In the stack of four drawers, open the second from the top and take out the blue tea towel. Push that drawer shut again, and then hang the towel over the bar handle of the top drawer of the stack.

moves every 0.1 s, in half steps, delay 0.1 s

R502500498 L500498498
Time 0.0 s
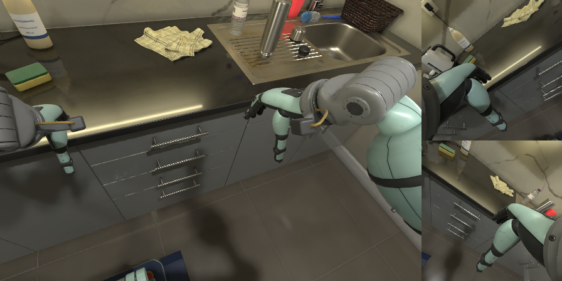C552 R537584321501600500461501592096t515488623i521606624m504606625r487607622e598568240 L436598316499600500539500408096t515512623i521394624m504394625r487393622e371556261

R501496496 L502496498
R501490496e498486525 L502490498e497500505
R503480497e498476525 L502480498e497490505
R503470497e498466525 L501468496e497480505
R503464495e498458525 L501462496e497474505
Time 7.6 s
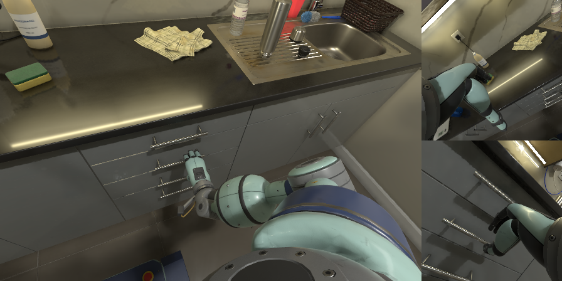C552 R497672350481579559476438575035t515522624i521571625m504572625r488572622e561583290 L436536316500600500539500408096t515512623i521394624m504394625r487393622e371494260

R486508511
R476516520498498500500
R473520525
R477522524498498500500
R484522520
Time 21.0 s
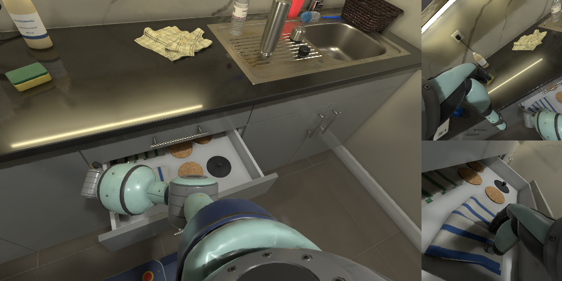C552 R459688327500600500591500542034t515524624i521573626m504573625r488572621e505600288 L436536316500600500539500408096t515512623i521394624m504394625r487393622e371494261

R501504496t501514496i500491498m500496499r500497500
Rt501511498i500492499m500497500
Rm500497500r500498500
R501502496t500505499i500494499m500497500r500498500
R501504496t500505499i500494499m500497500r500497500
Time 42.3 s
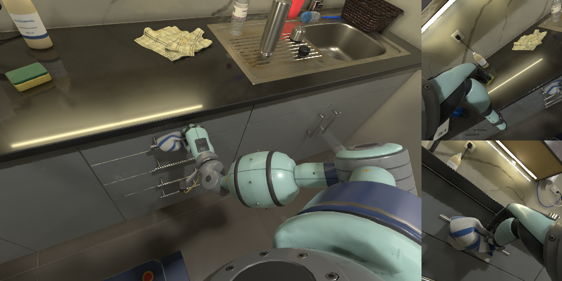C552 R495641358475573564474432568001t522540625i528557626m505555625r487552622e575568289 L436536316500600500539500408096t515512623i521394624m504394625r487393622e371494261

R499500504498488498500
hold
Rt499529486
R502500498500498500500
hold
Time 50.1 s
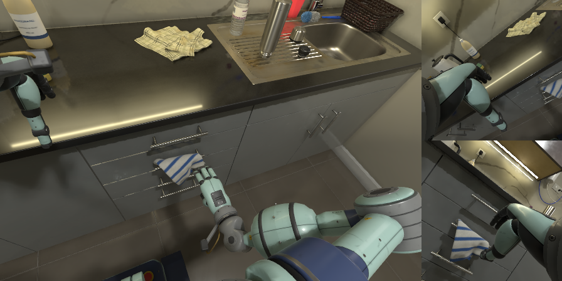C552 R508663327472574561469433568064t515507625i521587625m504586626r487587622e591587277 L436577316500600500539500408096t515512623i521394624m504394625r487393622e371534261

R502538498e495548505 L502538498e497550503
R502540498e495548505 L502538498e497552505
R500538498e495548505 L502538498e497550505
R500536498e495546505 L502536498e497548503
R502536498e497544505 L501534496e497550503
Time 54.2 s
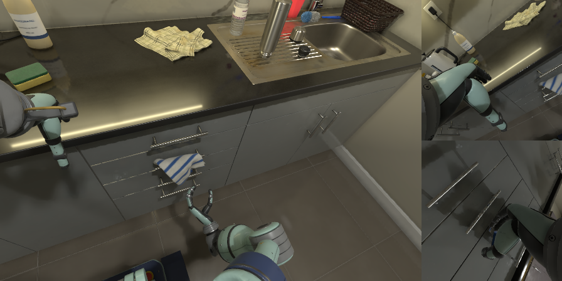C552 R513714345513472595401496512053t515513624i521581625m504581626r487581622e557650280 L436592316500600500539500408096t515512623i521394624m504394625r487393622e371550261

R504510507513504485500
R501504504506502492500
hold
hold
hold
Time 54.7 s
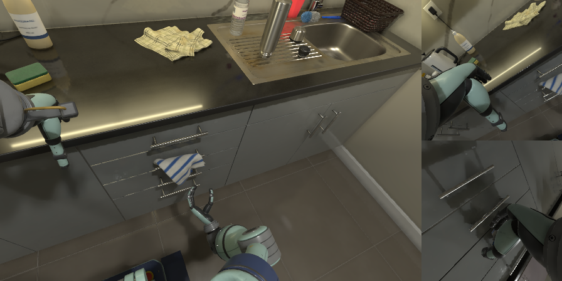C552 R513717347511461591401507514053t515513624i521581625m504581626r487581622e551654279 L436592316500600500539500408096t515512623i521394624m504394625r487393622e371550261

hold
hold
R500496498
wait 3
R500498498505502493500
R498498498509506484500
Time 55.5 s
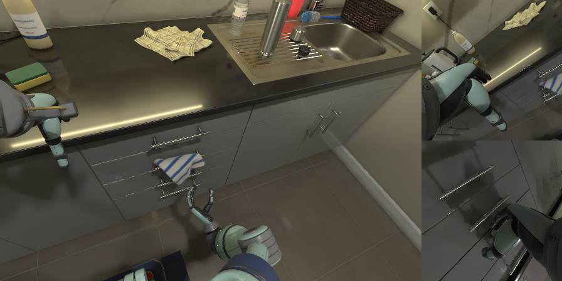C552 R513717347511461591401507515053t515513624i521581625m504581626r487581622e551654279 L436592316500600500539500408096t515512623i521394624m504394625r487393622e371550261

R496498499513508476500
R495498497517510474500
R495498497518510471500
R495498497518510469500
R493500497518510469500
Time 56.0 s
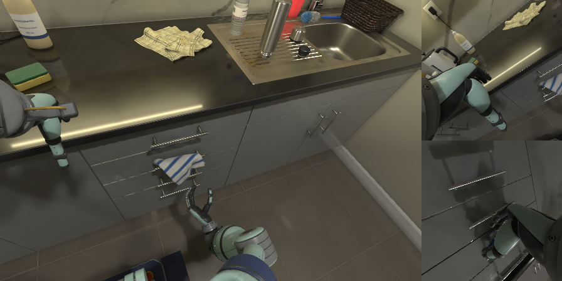C552 R512716347507446584407527525053t515513624i521581625m504581626r487581622e548656278 L436592316500600500539500408096t515512623i521394624m504394625r487393622e371550261

R495500497518512469500
R496498499518512469500
R496496499518512471500
R498496498518510471500
R495498497516510470500
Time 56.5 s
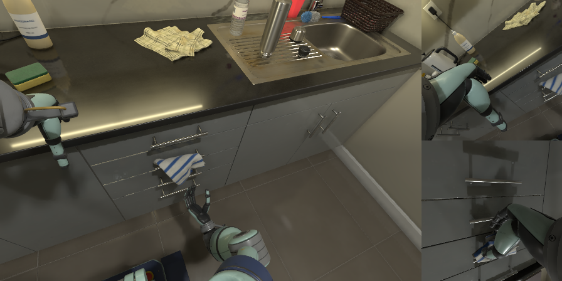C552 R510716346497432573421546541053t515513624i521581625m504581626r487581622e544659277 L436592316500600500539500408096t515512623i521394624m504394625r487393622e371550261

R495496497518512469500
R498496498518512471500
R498496498518510471500
R495496497518510469500
R495494497518510469500
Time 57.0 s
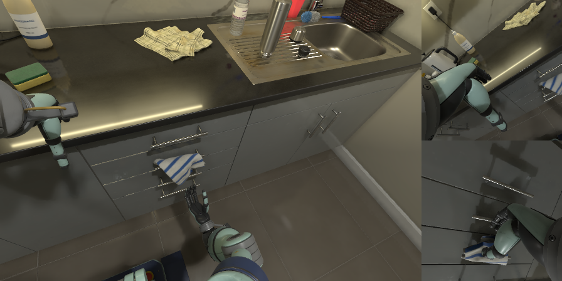C552 R508716346483423561441558557053t515513624i521581625m504581626r487581622e540661276 L436592316500600500539500408096t515512623i521394624m504394625r487393622e371550261

R495494497518512471500
R497492497518512471500
R497492497516510470500
R498492498516510470500
R495492497518510471500
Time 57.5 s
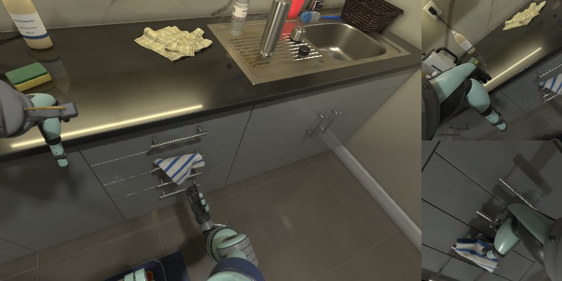C552 R507715345468421552462561570053t515513624i521581625m504581626r487581622e538662275 L436592316500600500539500408096t515512623i521394624m504394625r487393622e371550261

R495492497518510471500
R495492497518510471500
R497492497515510476500
R497492497511508483500
hold
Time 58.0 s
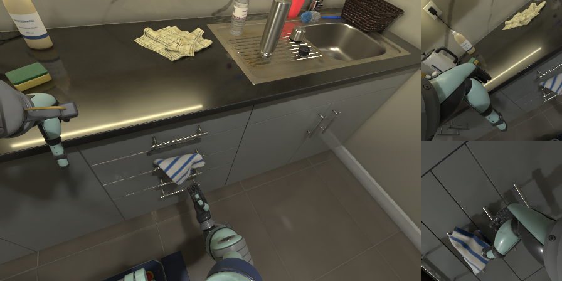C552 R505715345451424543485555582053t515513624i521581625m504581626r487581622e535663275 L436592316500600500539500408096t515512623i521394624m504394625r487393622e371550261

R499494496502500498500
hold
hold
R507486505494502501500t500498500i500501500m500501500r500501500
R513476511490502502500t500495500i500505500m500505500r500505500e546470531
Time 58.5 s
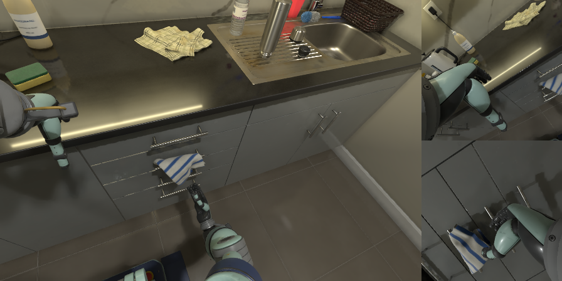C552 R505715345449425542489554584053t515513624i521581625m504581626r487581622e534663275 L436592316500600500539500408096t515512623i521394624m504394625r487393622e371550261

R523464519489502505500t500492500i500508500m500508500r500508500e560458538
R526456523485504506500t500494500i500506500e570450535
R529448526482504504500
R525448529484504504500
R514458534489502505500
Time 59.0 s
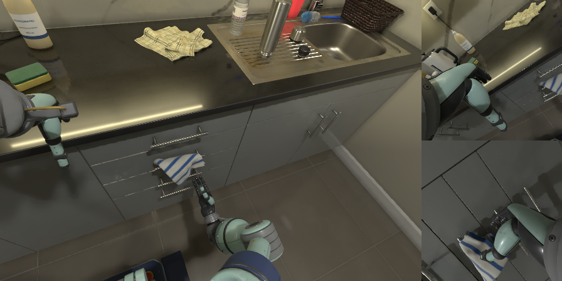C552 R512704352454430554489565575068t515506624i521588625m504589626r487589622e558646284 L436592316500600500539500408096t515512623i521394624m504394625r487393622e371550261

R500472537495500503500
R490480539498500500500
R486486536
R479488523
R472492504
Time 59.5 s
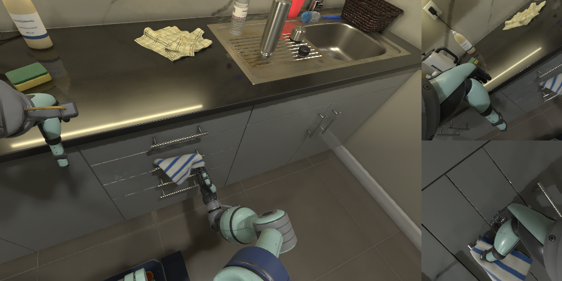C552 R511699361456431558489568573068t515506624i521588625m504589626r487589622e559643287 L436592316500600500539500408096t515512623i521394624m504394625r487393622e371550261

R468494493
R468496487
R470498484
R469498482
R467496483
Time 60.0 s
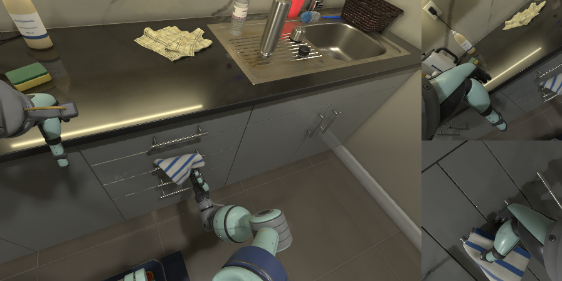C552 R502698360456431558489568573068t515506624i521588625m504589626r487589622e557644287 L436592316500600500539500408096t515512623i521394624m504394625r487393622e371550261

R468496485
R474498485
R481498488
R488498492
hold
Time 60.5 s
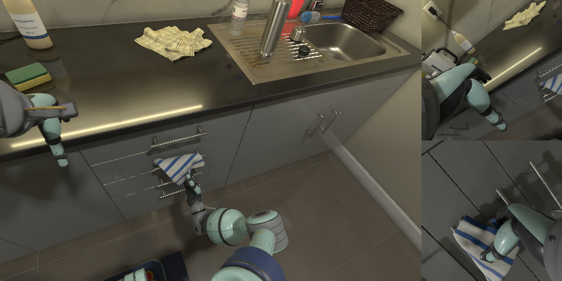C552 R495697357456431558489568573068t515506624i521588625m504589626r487589622e555646287 L436592316500600500539500408096t515512623i521394624m504394625r487393622e371550261

hold
Rt500502500
R502496498t500505500i500496500m500496500r500497500
R502494498t500506500i500495500m500495500r500495500
R500490498t500506500i500495500m500495500
R500488498t500505500i500495500m500495500r500495500
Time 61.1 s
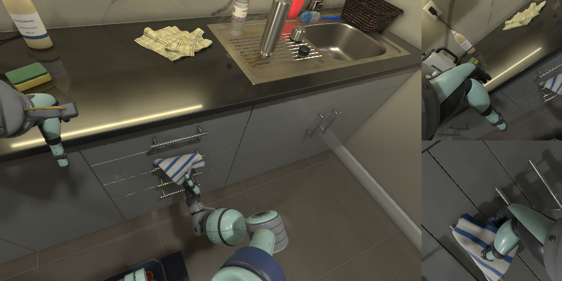C552 R495697357456431557489568573059t515511624i521584625m504585626r487586622e555646287 L436592316500600500539500408096t515512623i521394624m504394625r487393622e371550261

R500488498t500504500i500495500m500495500r500495500
R502490500t500504500i500495500m500495500r500495500
R502492498t500504500i500495500m500495500r500495500
R501492496i500495500m500494500r500495500
R501494494t500503500i500495500m500494500r500495500
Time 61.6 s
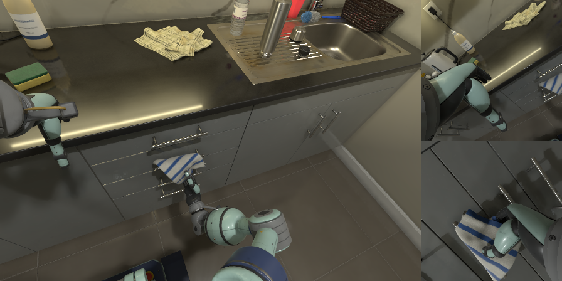C552 R495694357456431558489568573044t515517624i521576625m504576626r487577622e557644287 L436592316500600500539500408096t515512623i521394624m504394625r487393622e371550261

R503496495t500503500i500495500m500494500r500494500
R501496496t500504500i500495500m500494500r500494500
R501496496t500504500i500495500m500494500r500494500
Rt500504500i500495500m500494500r500494500
Rt500504500i500495500m500494500r500494500
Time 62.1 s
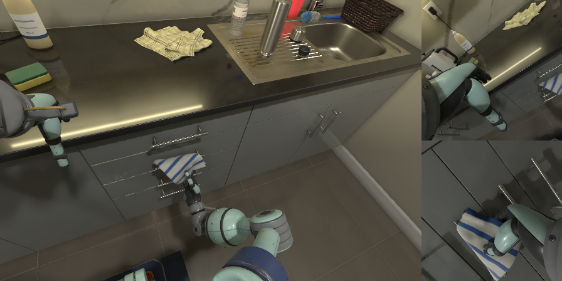C552 R495694356456431557489568573031t515522624i521569625m504567626r487569622e558644287 L436592316500600500539500408096t515512623i521394624m504394625r487393622e371550261

Rt500504500i500495500m500494500r500494500
Rt500504500i500495500m500494500r500494500
Rt500504500i500494500m500494500r500494500
Rt500505500i500494500m500494500r500494500
Rt500505500i500494500m500494500r500494500
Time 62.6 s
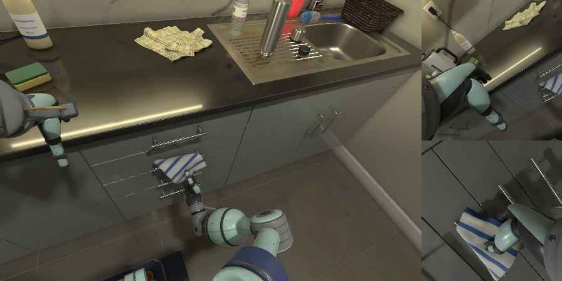C552 R495694356456431557489568573015t515528624i521559626m504557626r487559622e558644287 L436592316500600500539500408096t515512623i521394624m504394625r487393622e371550261

Rt500505500i500494500m500494499r500494500
Rt500505500i500494500m500494499r500494500
Rt500505500i500494499m500494499r500494499
Rt500505500i500493499m500495500r500494499
Rt500506500i500494499
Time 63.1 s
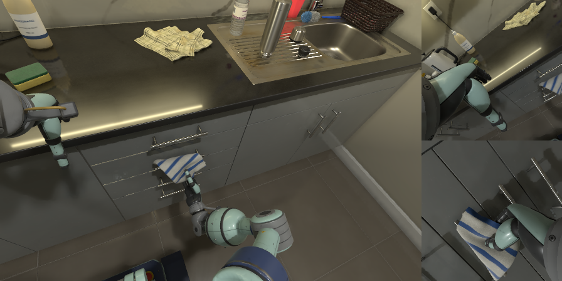C552 R495694356456431557489568573002t515533625i521552626m503549626r487549621e558644287 L436592316500600500539500408096t515512623i521394624m504394625r487393622e371550261

Rt500508500
Rt500508498m501497499
Rt501518494i499491496m501494497
Rt502526490i498486494m501492495
Rt502528489i498486494m501491495
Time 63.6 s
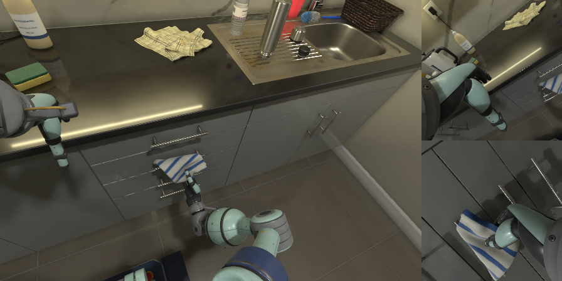C552 R495694356456431557489568573000t515534626i521548625m504548626r487547621e558644287 L436592316500600500539500408096t515512623i521394624m504394625r487393622e371550261

hold
hold
hold
hold
hold
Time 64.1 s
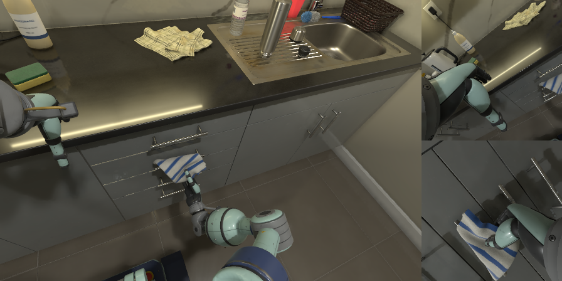C552 R495694356456431557489568573000t515534626i520548625m504548626r487547621e558644287 L436592316500600500539500408096t515512623i521394624m504394625r487393622e371550261

R503492493497500503500
R503486487495500503500t503529489i500486494
R506482480495500503500
R507478476493500506500e513484503
R506470474490502509500
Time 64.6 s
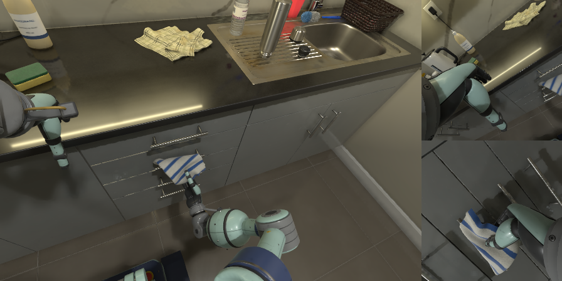C552 R496691352458433561487571569000t514534626i517549625m504548626r487547621e562640287 L436592316500600500539500408096t515512623i521394624m504394625r487393622e371550261

R504462474488502509500
R503456479488500511500
R502446481486500511500
R500442484484500512500
R500440484485500514500
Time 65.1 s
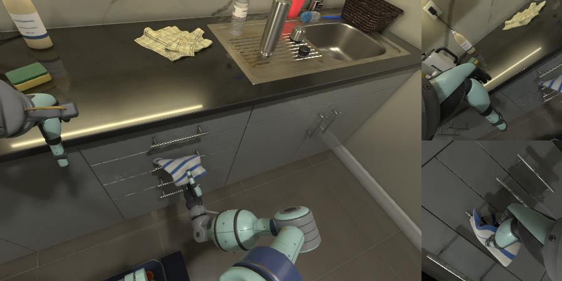C552 R497678348465438571481578559000t514534626i517549625m504548626r487547621e572631286 L436592316500600500539500408096t515512623i521394624m504394625r487393622e371550261

R501440479487500513500
R505440476489500513500
R508442472492500510500
R511444467494498510500
R512444464496498511500
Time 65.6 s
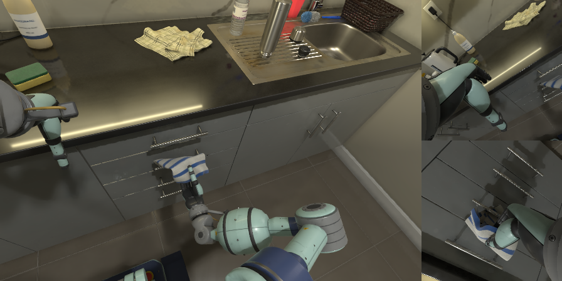C552 R499663341472443577472582550000t514534626i517549625m504548626r487547621e581620283 L436592316500600500539500408096t515512623i521394624m504394625r487393622e371550261

R514446464498500511500
R512456471497500507500
R510468479499500504500
R506484488
hold
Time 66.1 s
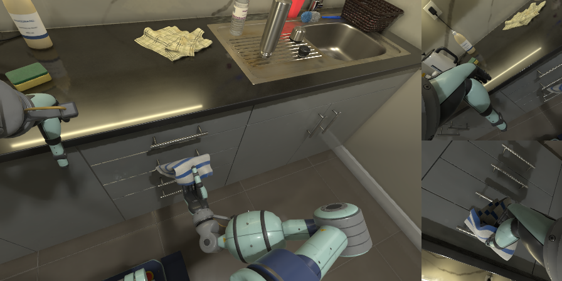C552 R502653335475443578467581549000t514534626i517549625m504548626r487547621e586613281 L436592316500600500539500408096t515512623i521394624m504394625r487393622e371550261

R500498498
hold
hold
hold
hold
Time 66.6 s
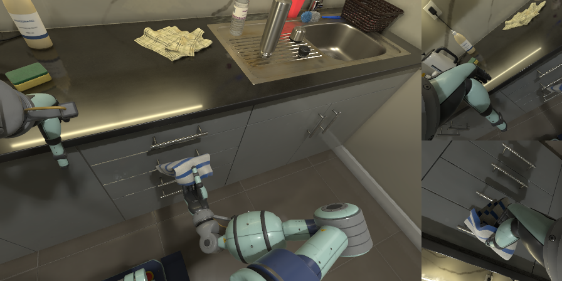C552 R502653335475443578467581549000t514534626i517549625m504548626r487547621e586613281 L436592316500600500539500408096t515512623i521394624m504394625r487393622e371550261

hold
hold
hold
R502498498
R502490498e492494510 L502490498e497502505
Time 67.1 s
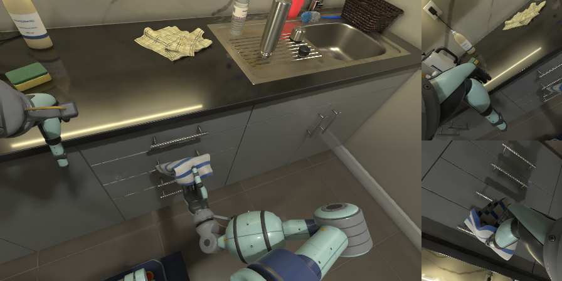C552 R502653335475443578467581549000t514534626i517549625m504548626r487547621e586613281 L436592316500600500539500408096t515512623i521394624m504394625r487393622e371550261

R502478498e492482510 L502478498e497490505
R502464498e494470508 L501464496e497476505
R501456496e495464505 L501456496e497470503
R502448498e497458505 L502446498e498464502
R500450498e497460505 L502448498e498466502
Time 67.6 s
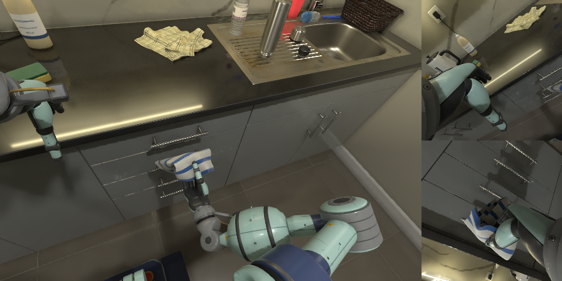C552 R502643335475443578467581549000t514534626i517549625m504548626r487547621e586603281 L436582316500600500539500408096t515512623i521394624m504394625r487393622e371541260

R500456498e495464505 L502456498e497470505
R502456498e495464505 L502456498e497470505
R502460498e495466505 L502458498e497470505
R502458498e495466505 L501458496e497470505
R502456498e495464505 L501458496e497470505
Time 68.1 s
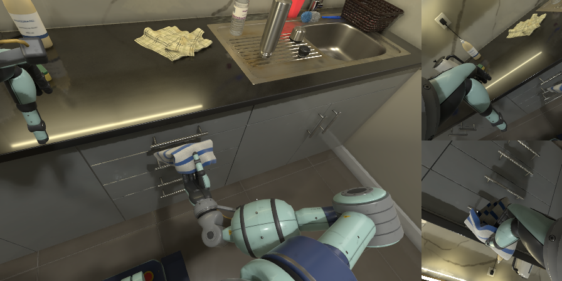C552 R502631335475443578467581549000t514534626i517549625m504548626r487547621e586591281 L436570316499600500539500408096t515512623i521394624m504394625r487393622e371529260

R502458498e493464506 L502456498e497470505
R500458498e493464506 L502456498e497468505
R500456498e493464506 L502458498e497468505
R502456498e493462506 L502456498e497468505
R502454498e493462506 L502454498e497466505
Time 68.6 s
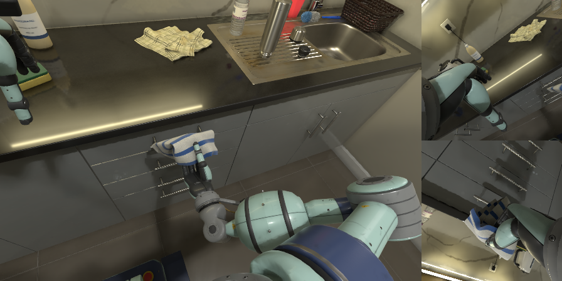C552 R502619335475443578467581549000t514534626i517549625m504548626r487547621e586579281 L436558316500600500539500408096t515512623i521394624m504394625r487393622e371517260

R502458498e493464506 L503456495e497468505
R502468498e492470508 L503466495e495472507
R502480498e490484509 L502480498e495486507
hold
hold
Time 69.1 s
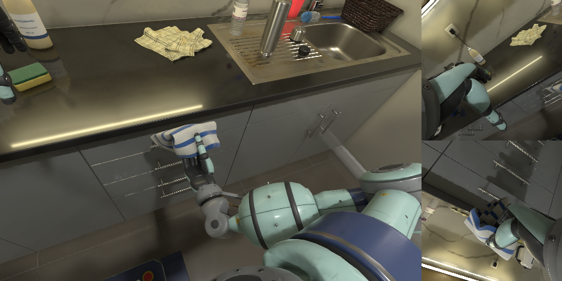C552 R502612335476443578467581549000t514534626i517549625m504548626r487547621e585571281 L436551316500600500539500408096t515512623i521394624m504394625r487393622e371509261

hold
hold
hold
hold
R497498505503500495500
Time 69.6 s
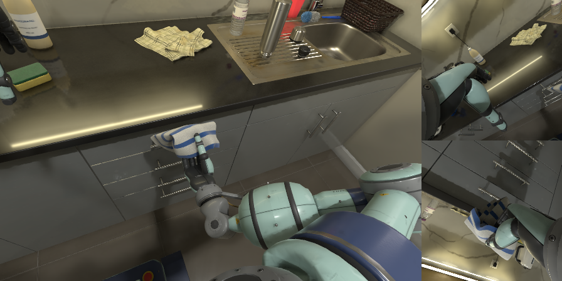C552 R502612335475443578467581549000t514534626i517549625m504548626r487547621e585572281 L436551316500600500539500408096t515512623i521394624m504394625r487393622e371509261

R495500513508500490500
R491500523514500482500
R488500529517500478500
R487498532519498475500
R489498531519498475500
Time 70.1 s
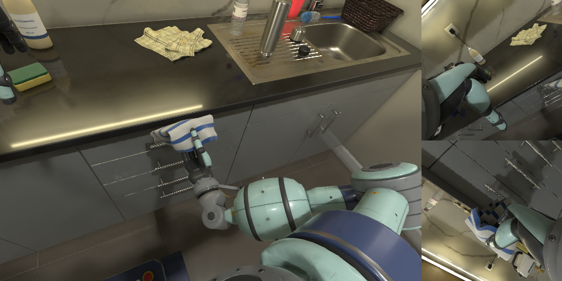C552 R499612341467439572479579558000t514534626i517549625m504548626r487547621e584574283 L436551316500600500539500408096t515512623i521394624m504394625r487393622e371509261

R489500531517500478500
R488500529517500478500
R491500523514500480500
R493498516509500486500
R497498507505500493500
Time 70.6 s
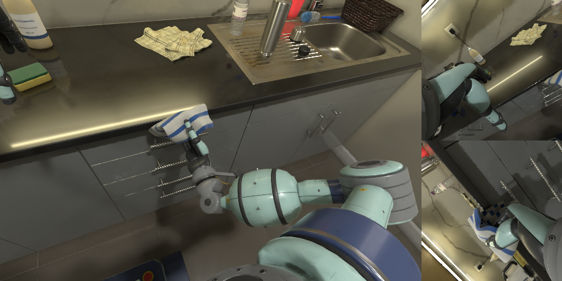C552 R496613348454436562494572569000t514534626i517549625m504548626r487547621e580576286 L436551316500600500539500408096t515512623i521394624m504394625r487393622e371509261

R500498500
hold
hold
hold
hold
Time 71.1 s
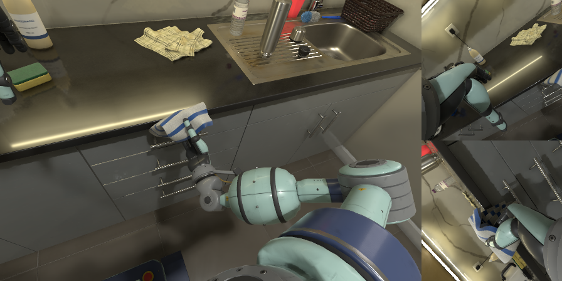C552 R495613349452437561495571570000t514534626i517549625m504548626r487547621e580577286 L436551316500600500539500408096t515512623i521394624m504394625r487393622e371509261

hold
R501500496
hold
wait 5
R501498506503496497500
R504498516505494495500
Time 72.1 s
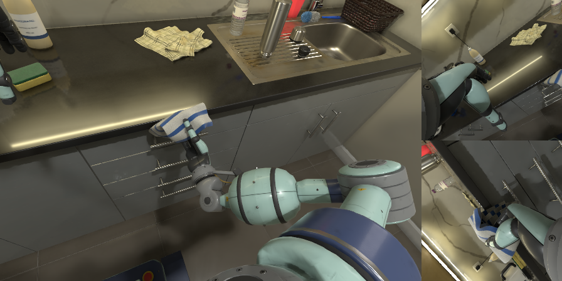C552 R495613349452437561495571570000t514534626i517549625m504548626r487547621e580577286 L436551316500600500539500408096t515512623i521394624m504394625r487393622e371509261

R506498527506492492500
R505500532508492492500
R504500528508492492500
R504498518507494494500
R504498507
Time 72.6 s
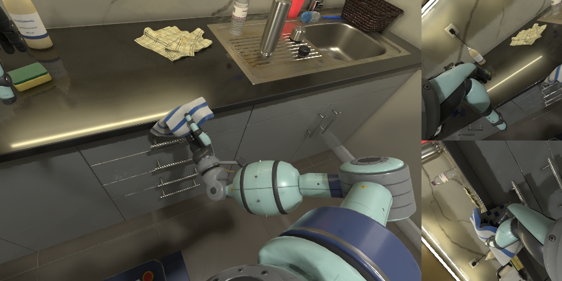C552 R496613356443436552494566575000t514534626i517549625m504548626r487547621e580575287 L436551316500600500539500408096t515512623i521394624m504394625r487393622e371509261

hold
R500498498500500498500
hold
hold
hold
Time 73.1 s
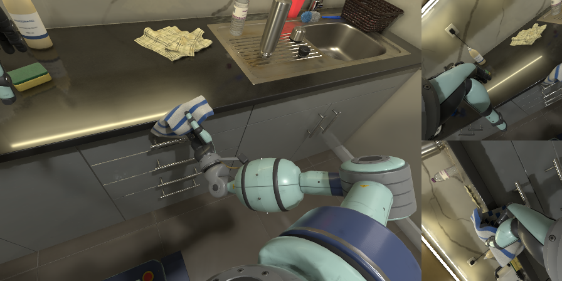C552 R496613357442437552495566575000t514534626i517549625m504548626r487547621e580575287 L436551316500600500539500408096t515512623i521394624m504394625r487393622e371509261

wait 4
R502482489495504503500
R502462481489508507500
R502440475484512510500
R500424473480516511500
R496416481480516511500
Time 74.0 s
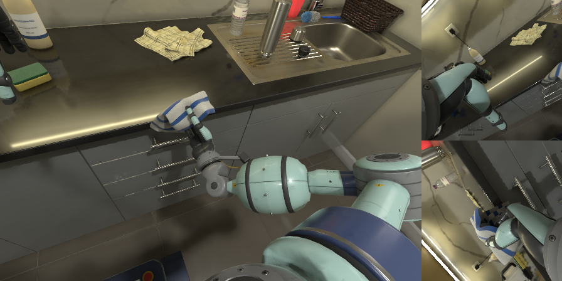C552 R496602353451440564497574567000t514534626i517549625m504548626r487547621e584568285 L436551316500600500539500408096t515512623i521394624m504394625r487393622e371509261

R491416496482514510500
R482428521484516510500
R473446541485516507500e465512543
R467472555487514505500e450524552
R470496556489512505500
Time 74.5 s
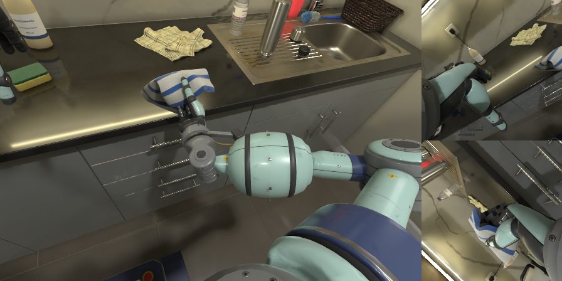C552 R491586362466448578500583555000t514534626i517549625m504548626r487547621e581566291 L436551316500600500539500408096t515512623i521394624m504394625r487393622e371509261

R487518524491510504500
R504534483493506506500
R515540458495504505500
R519538450495504503500
R520538452497504503500
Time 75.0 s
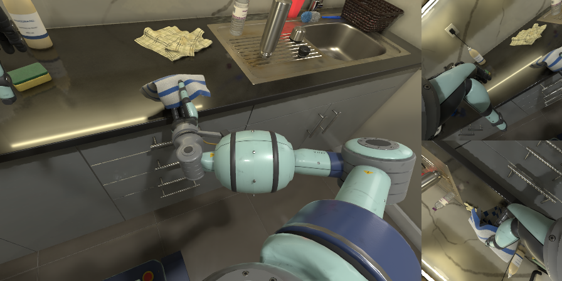C552 R492594359473453584500587549000t514534626i517549625m504548626r487547621e578571291 L436551316500600500539500408096t515512623i521394624m504394625r487393622e371509261

R516540455499504504500
R515546460499502504500
R514550464
R513554468503500503500
R512556471
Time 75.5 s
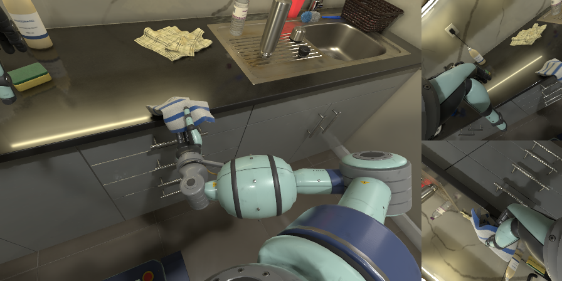C552 R496607349476452584497587549000t514534626i517549625m504548626r487547621e579576288 L436551316500600500539500408096t515512623i521394624m504394625r487393622e371509261

R508554473502500502500
R509554475504500501500
R507554478504500501500
R508552482504500501500e479530505
R507552484504500501500
